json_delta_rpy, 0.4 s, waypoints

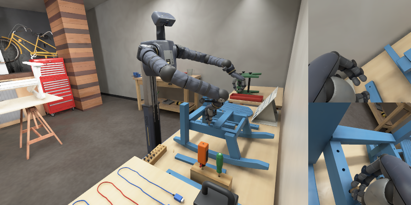R 509 -151 234, 0 0 -100, -69 72 0, 0, tips 15 39 124, 24 55 126, 6 52 125, -10 41 64, -21 39 58. L 583 264 357, 0 0 -100, -100 2 0, 17, tips 15 -31 124, 24 -62 125, 6 -63 125, -10 -40 66, -21 -39 60. Base. Camera 817 -1048 664, -62 73 -30, 77 63 -7

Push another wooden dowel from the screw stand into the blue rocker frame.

{"right": {"position": {"x": 0.5, "y": -0.1, "z": -6.2}, "rotation": {"roll": 0.0, "pitch": 0.3, "yaw": -0.7}, "thumb": {"thumb_x": 0.1, "thumb_y": 1.0, "thumb_z": -0.3}, "index": {"index_x": -0.3, "index_y": -1.6, "index_z": -1.0}, "middle": {"middle_x": 0.0, "middle_y": -0.4, "middle_z": -0.7}, "ring": {"ring_x": -0.1, "ring_y": 0.3, "ring_z": -0.1}, "little": {"little_x": 0.3, "little_y": 0.0, "little_z": -0.1}}, "left": {"position": {"x": -0.3, "y": -0.4, "z": 0.1}, "rotation": {"roll": 0.2, "pitch": 0.0, "yaw": 0.1}, "grip": 0.17, "thumb": {"thumb_x": 0.1, "thumb_y": -0.2, "thumb_z": -0.4}, "index": {"index_x": 0.1, "index_y": -0.2, "index_z": 0.0}, "middle": {"middle_x": 0.0, "middle_y": -0.2, "middle_z": 0.1}, "ring": {"ring_x": 0.0, "ring_y": 0.0, "ring_z": 0.4}, "little": {"little_x": 0.2, "little_y": 0.0, "little_z": 0.4}}}
